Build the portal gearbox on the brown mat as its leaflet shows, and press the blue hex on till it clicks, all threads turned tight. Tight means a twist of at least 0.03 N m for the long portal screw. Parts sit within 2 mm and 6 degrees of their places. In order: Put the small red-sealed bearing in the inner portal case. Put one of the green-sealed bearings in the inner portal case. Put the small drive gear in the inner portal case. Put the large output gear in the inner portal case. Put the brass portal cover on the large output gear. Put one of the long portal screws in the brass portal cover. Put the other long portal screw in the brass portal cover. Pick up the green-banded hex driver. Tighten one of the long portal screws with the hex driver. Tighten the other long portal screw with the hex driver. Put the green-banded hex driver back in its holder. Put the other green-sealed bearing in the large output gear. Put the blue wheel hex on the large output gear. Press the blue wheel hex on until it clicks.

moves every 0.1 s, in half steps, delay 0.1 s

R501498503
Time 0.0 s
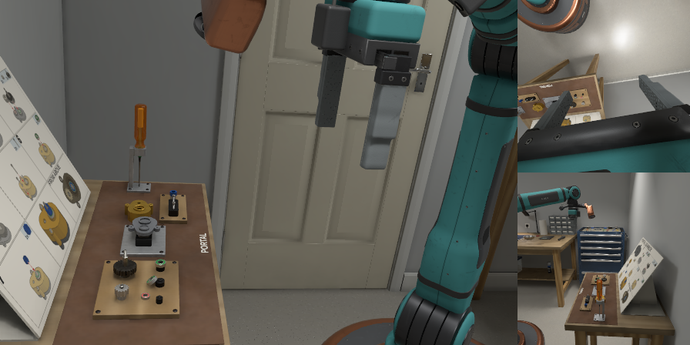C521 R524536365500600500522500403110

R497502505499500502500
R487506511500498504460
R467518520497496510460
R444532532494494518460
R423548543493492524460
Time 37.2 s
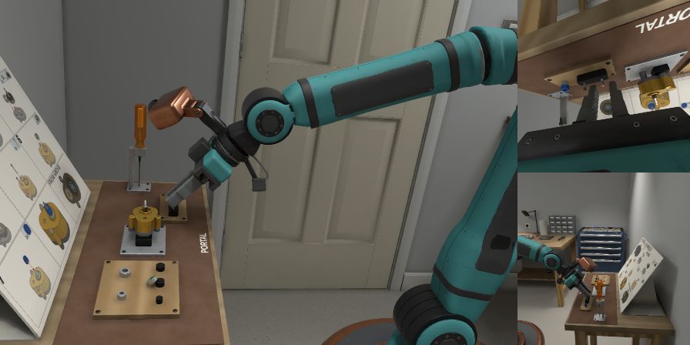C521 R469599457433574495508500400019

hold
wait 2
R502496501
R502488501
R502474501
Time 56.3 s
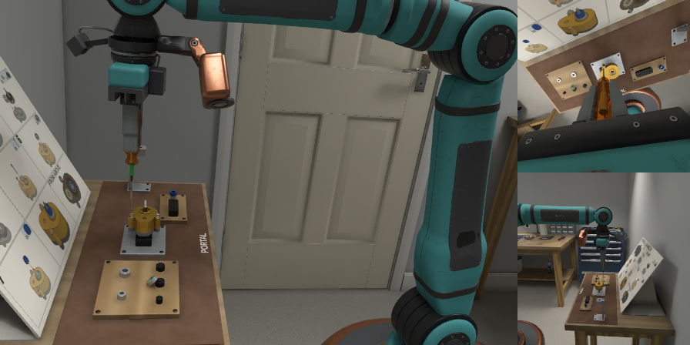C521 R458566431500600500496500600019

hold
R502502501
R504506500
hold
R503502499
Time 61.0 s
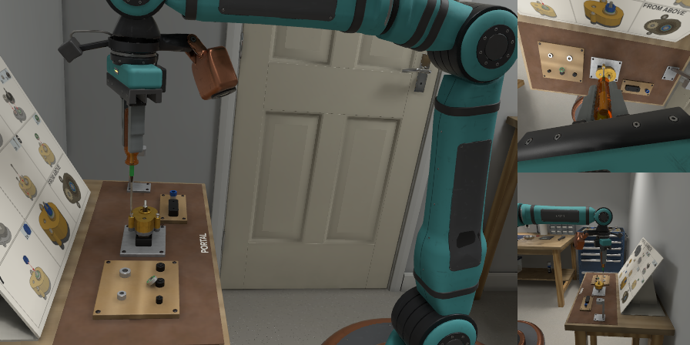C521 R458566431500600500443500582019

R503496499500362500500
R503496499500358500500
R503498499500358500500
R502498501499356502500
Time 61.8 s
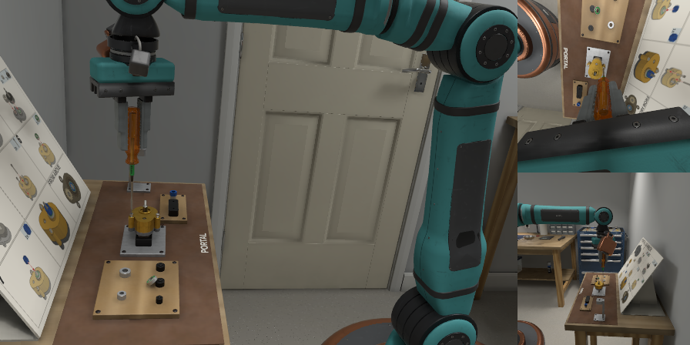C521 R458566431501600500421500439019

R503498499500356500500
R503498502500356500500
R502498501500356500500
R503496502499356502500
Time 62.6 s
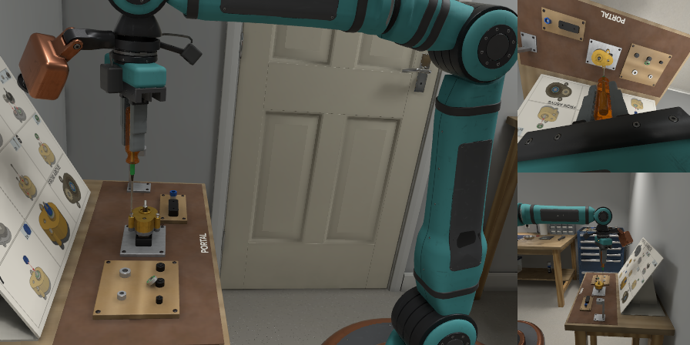C521 R458566431500600501569501427019

R502498501498356499500
R502498501500356500500
R502498501500356500500
R502498501501356498500
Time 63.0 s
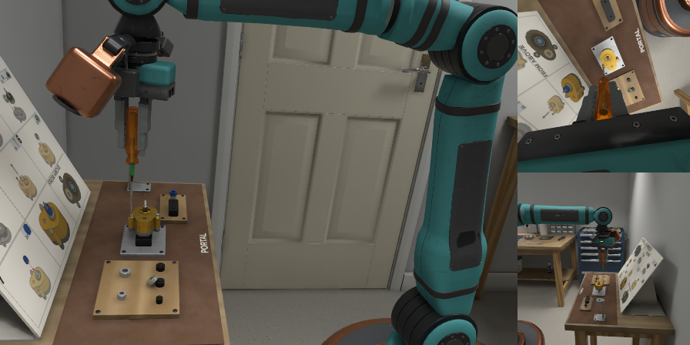C521 R458566431500600500600500502019

R502496501501356498500
R502498501501356498500
R502498501500356500500
R502498501500356500500
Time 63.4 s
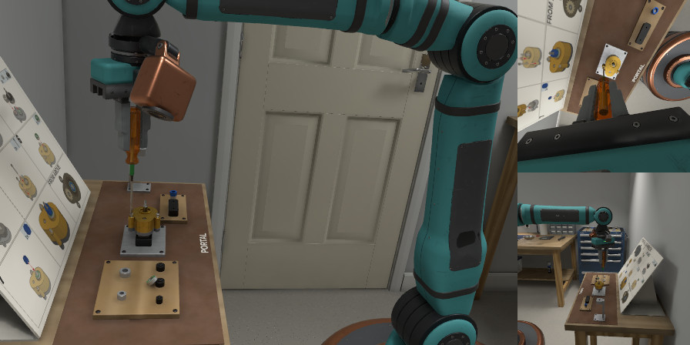C521 R458566431500600500566500575019

R502498501500364500500
R502500501500402500500
hold
R503498499
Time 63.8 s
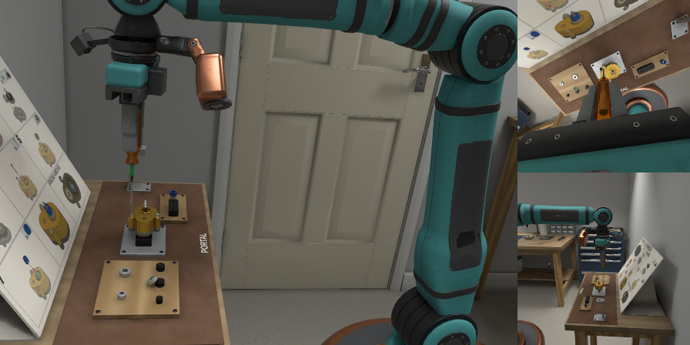C521 R458566431500600500501500600019

hold
hold
hold
R503502502
R505506503
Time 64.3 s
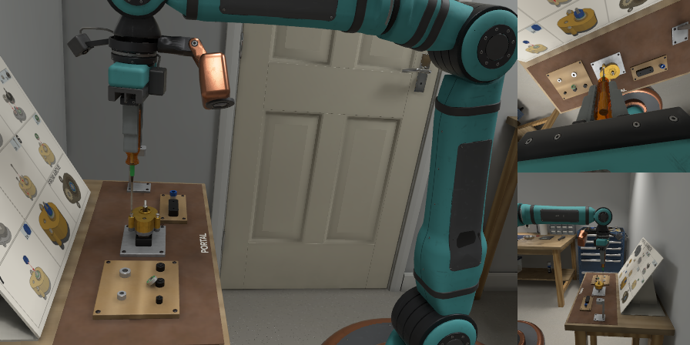C521 R458566431500600500498500600019

hold
hold
hold
R502500501
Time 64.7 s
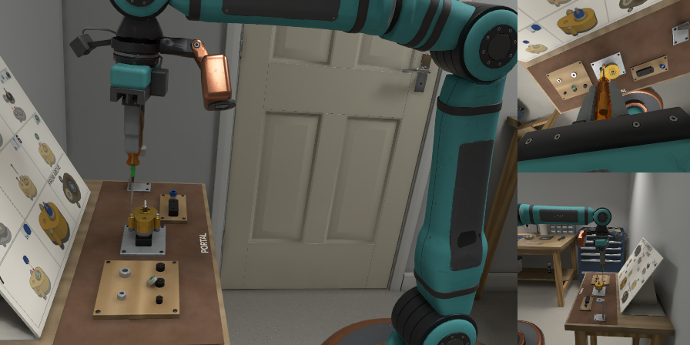C521 R458567431499600499498501600019

R501496498
hold
hold
R502496501500498500500
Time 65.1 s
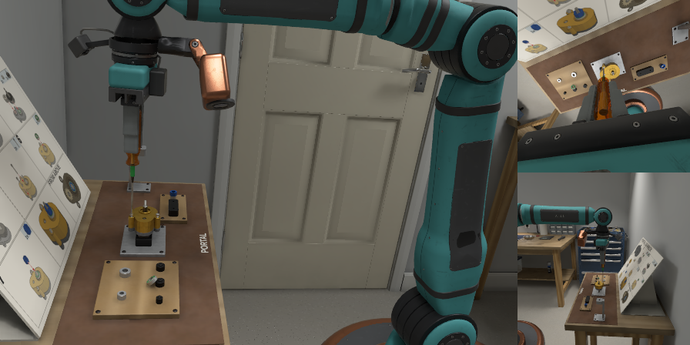C521 R458567431500600500498500600019

hold
R502496501
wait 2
R504502500
R506504501
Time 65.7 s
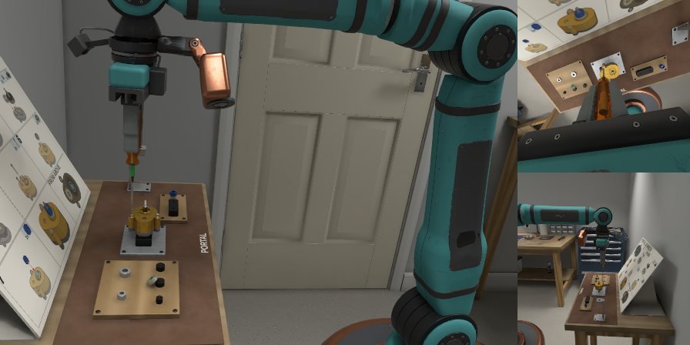C521 R458566431500600500497500600019

R506504501
hold
hold
hold
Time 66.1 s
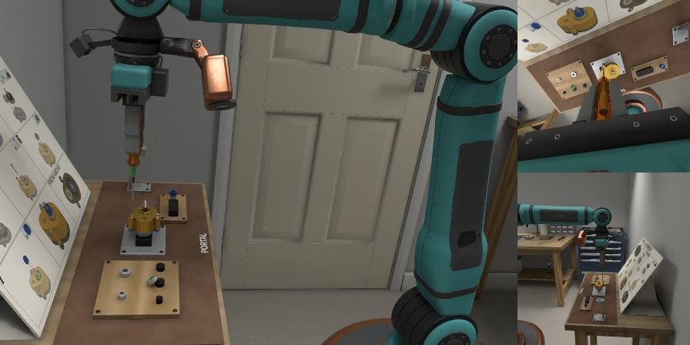C521 R459567431499600500497500600019

R502500501
R500496500
R500494500
hold
hold
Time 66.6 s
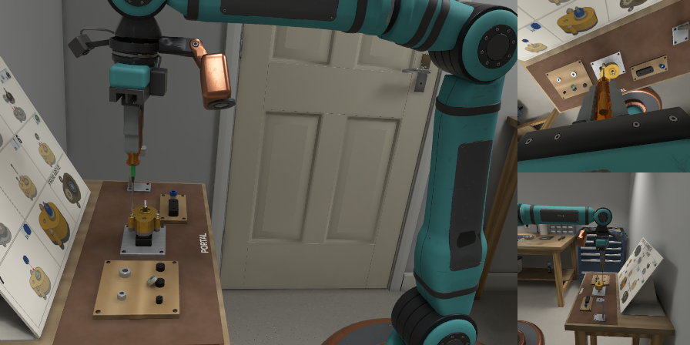C521 R458566431500600500497500600019

hold
hold
R504502500
R506506501
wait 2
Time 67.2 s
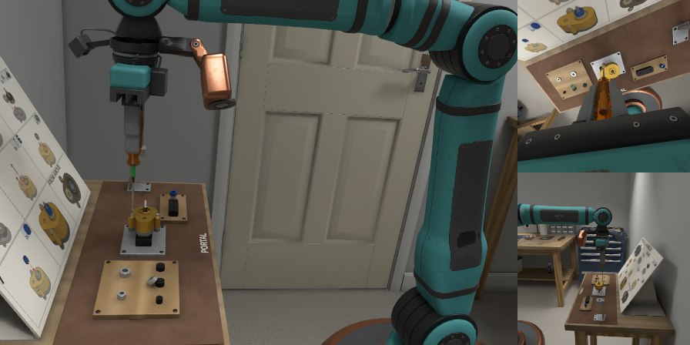C521 R459567431500600500497500600019

R504504500
hold
hold
R502500501
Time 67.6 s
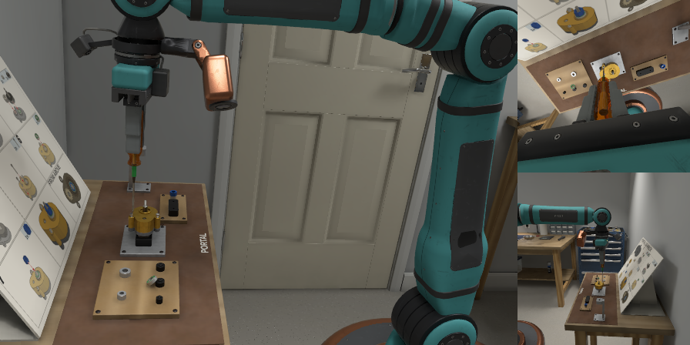C521 R459567431499600500497500600019

R500496500
hold
hold
hold
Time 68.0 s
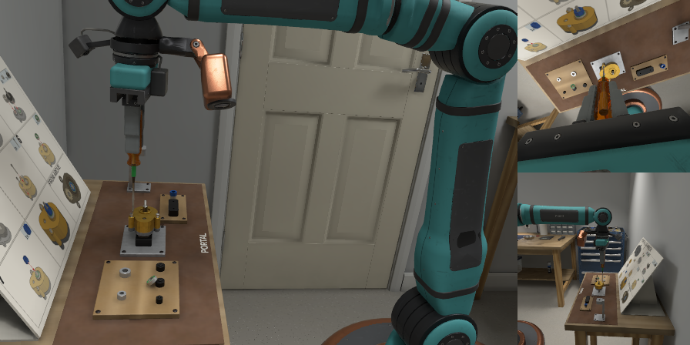C521 R459567431500600500497500600019

hold
R502496501
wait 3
R504502500
R507504500
R507504500
R504504500
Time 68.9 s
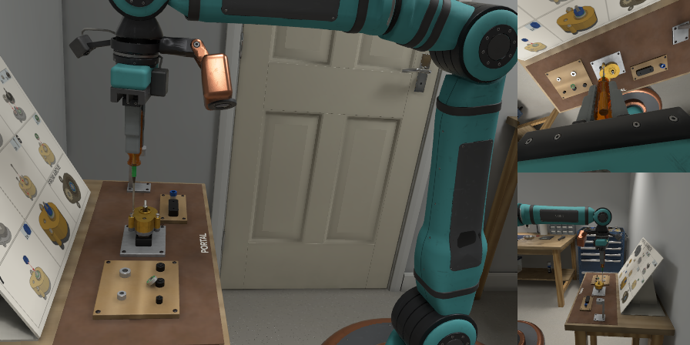C521 R459567431500600500497500600019

hold
hold
R502500501
R500496500
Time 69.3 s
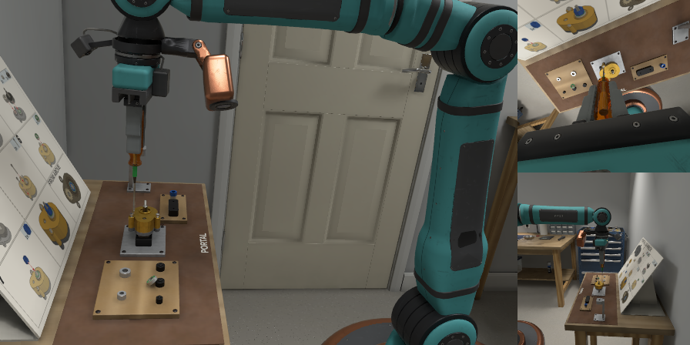C521 R459567431499600500497500600019

R500494500
hold
hold
hold
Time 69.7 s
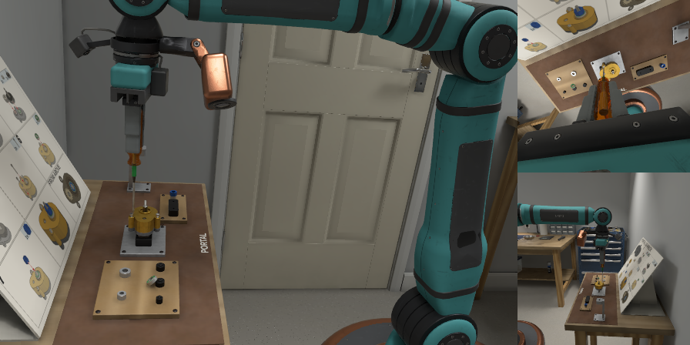C521 R459566431500600500497500600019

hold
R504502500
R507506500
hold
R504502500
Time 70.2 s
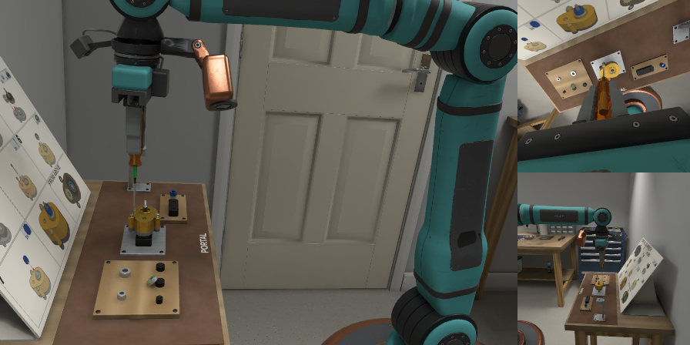C521 R459567431500600500497500600019

hold
hold
R502498501
R502500501
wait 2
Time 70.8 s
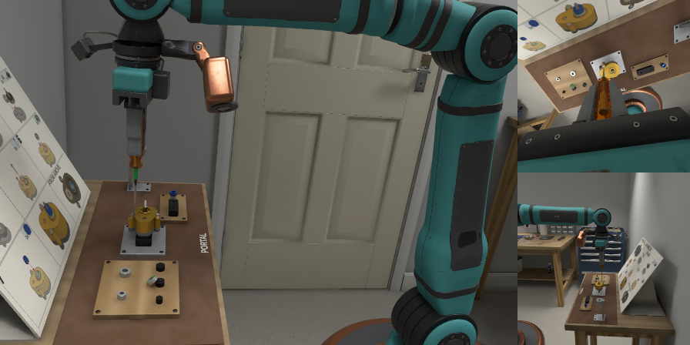C521 R460568431500600500497500600019

hold
R501498498500546500500
R499498497500594500500
R498498496500630500500
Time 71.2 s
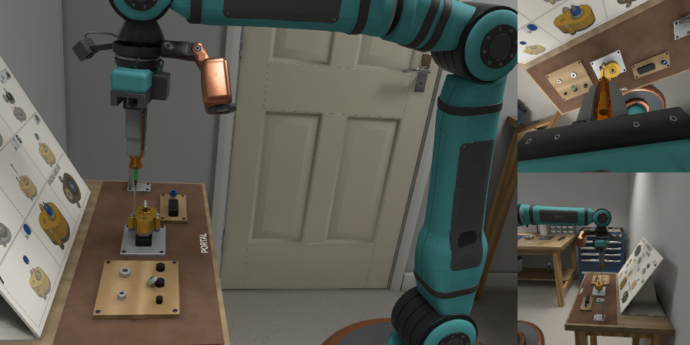C521 R459568431500600500509500600019

R498498496500640500500
R497498498500642500500
R497498498500644500500
R496498500499644502500
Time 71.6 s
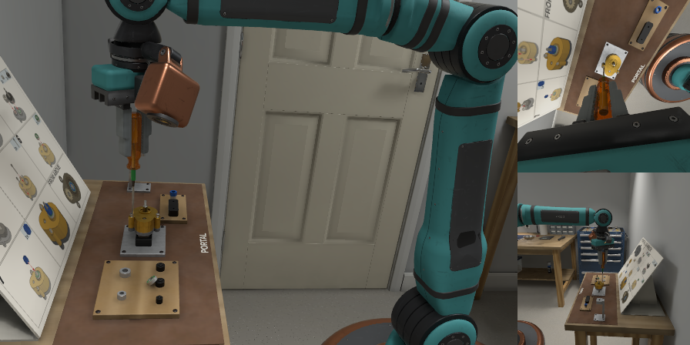C521 R459568430501600500578499563019

R497498501499644502500
R499498502499644502500
R498498503500644500500
R498498503502644501500
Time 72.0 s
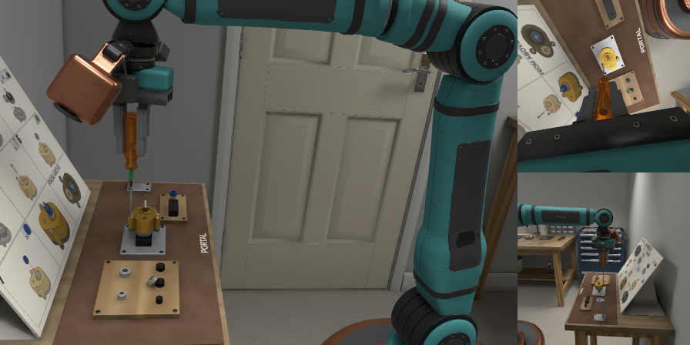C521 R458568430501600500599499485019

R498498503502644501500
R500498504502644501500
R500498504502644501500
R500498507502644501500
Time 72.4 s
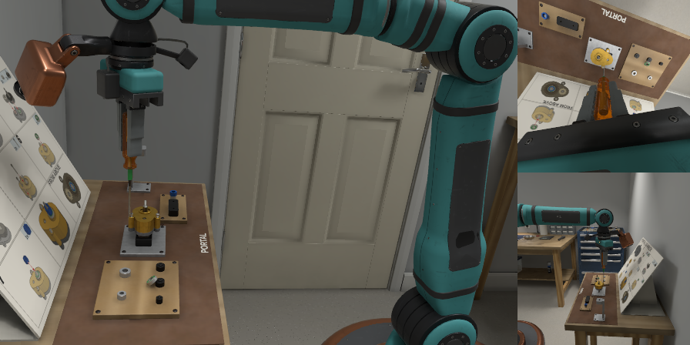C521 R457568430501600499555499417019

R501498505502644501500
R503498506502644501500
R504498505501644498500
R506498506501644498500
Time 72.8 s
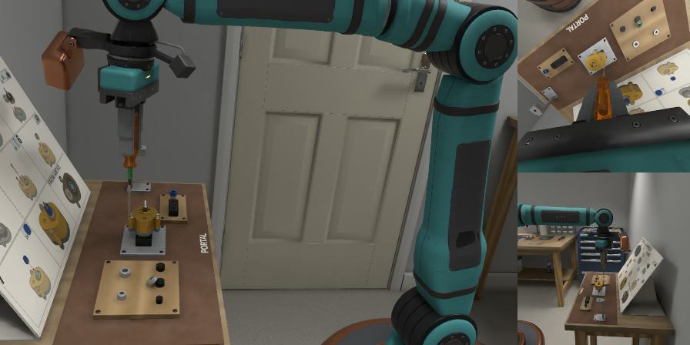C521 R457568431500600500475500403019

R507498504501644498500
R508498502501644498500
R506498501500644500500
R506498501500644500500
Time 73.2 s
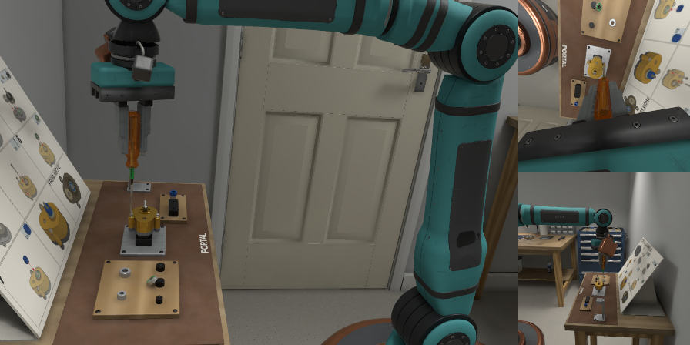C521 R458568432500600500412500453019

R507498500500644500500
R505498499501644498500
R506498497499644497500
R505498496498644499500
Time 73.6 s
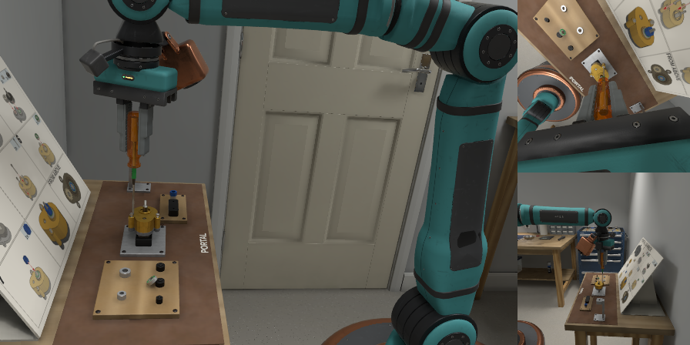C521 R459568432500600500406500534019

R505498496498636499500
R504498498500598500500
R503498499500554500500
hold
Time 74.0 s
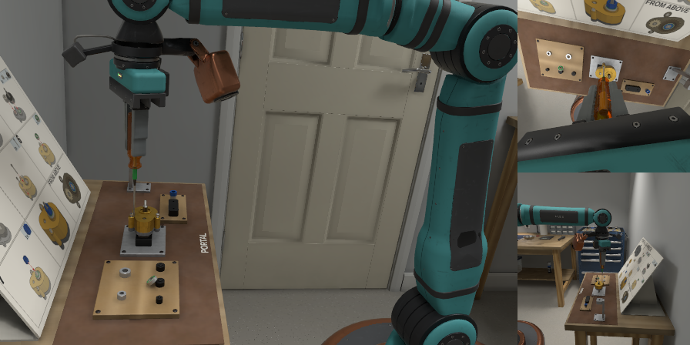C521 R459568431500600500451500587019

hold
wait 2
R502494501
R502490501500492500500
R502488501500454500500
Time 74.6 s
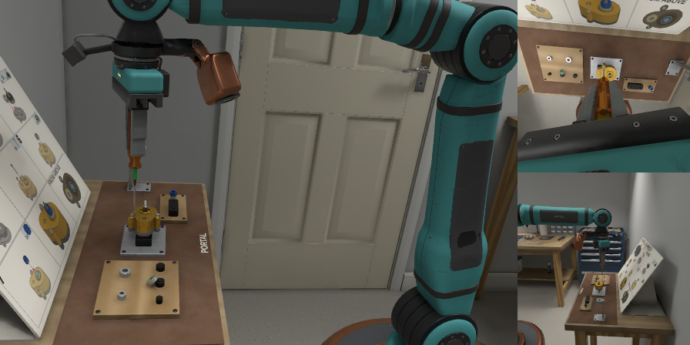C521 R459568431500600500454500589019

R501492503500408500500
R500496504500374500500
R498498503500362500500
R498496503500358500500
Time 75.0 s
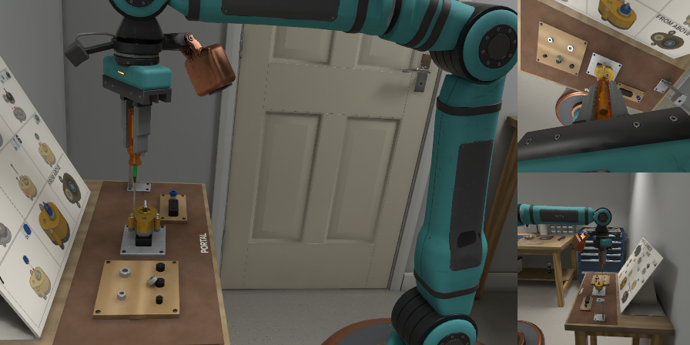C521 R459567432500600500423500563019

R496496502500358500500
R497496501499356502500
R497498501499356502500
R498498499499356502500
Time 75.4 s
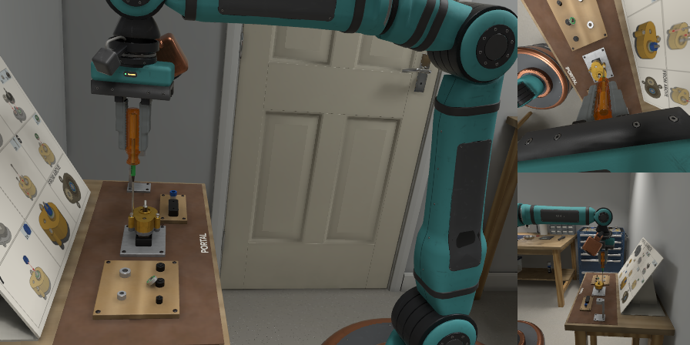C521 R458567432501600500401501487019

R498498499499356502500
R499496497499356502500
R499496497499356502500
R500496496500356500500
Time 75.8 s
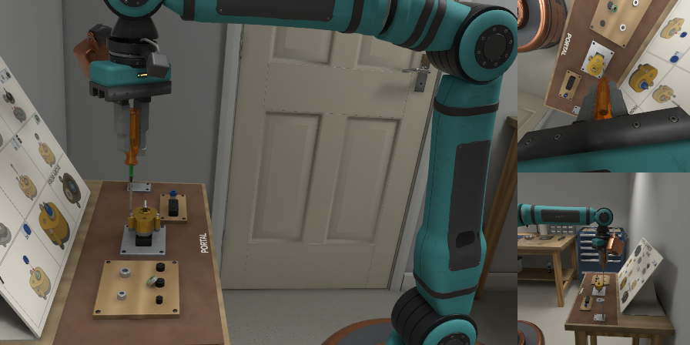C521 R457567432501600500443500418019

R500498496500356500500
R500498496500356500500
R502498497498356499500
R505496496498356499500
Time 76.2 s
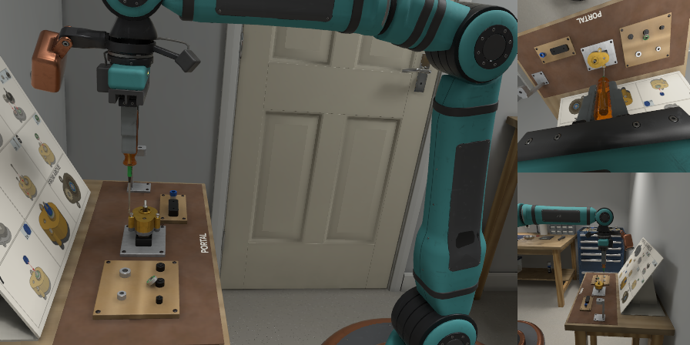C521 R457567431500600501523501403019

R505496496498356499500
R506496497498356499500
R505498499498356499500
R507498500500356500500
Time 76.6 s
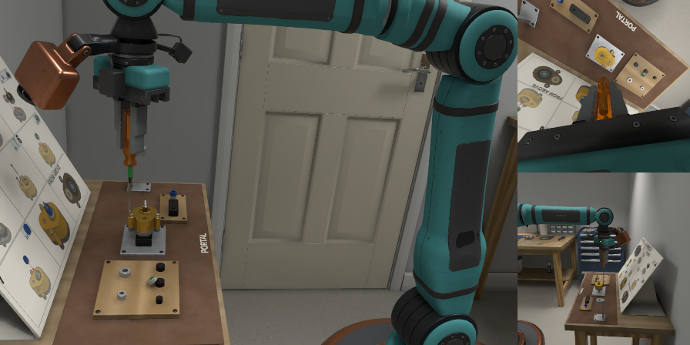C521 R457567430500600500588500452019

R507498500500356500500
R507496500500356500500
R506498501498356499500
R505498503498356499500
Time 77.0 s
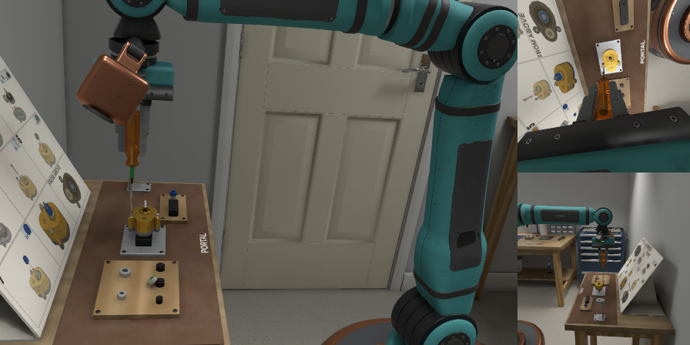C521 R458567430500600500595500532019

R504500505500356500500
R504500505500356500500
R504500505503364499500
R505500503501402498500
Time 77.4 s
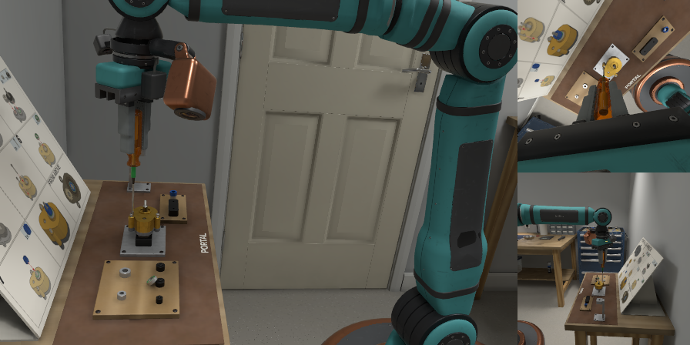C521 R459567430500600499540501592019

R503498502
R502498501500480500500
hold
hold
